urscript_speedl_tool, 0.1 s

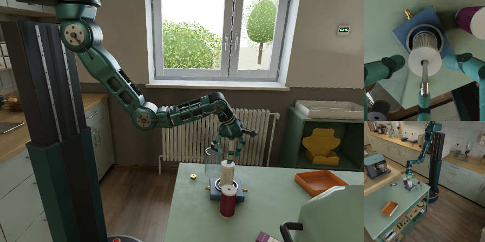R 193 452 799, 1 100 0, -92 1 -40, 60, tips 0 -38 152, 33 19 152, -33 19 152. Base. Camera 640, 0 35 94, 100 0 0

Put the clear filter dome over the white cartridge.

speedl(in_tool([-0.030, -0.003, -0.175, -0.03, -0.02, -0.09]), a=5)
rq_move(148)
set_thumb([0.000, -0.011, 0.000])
set_index([0.000, 0.000, 0.000])
set_middle([0.000, 0.000, 0.000])
set_base([0.000, 0.000, 0.00])
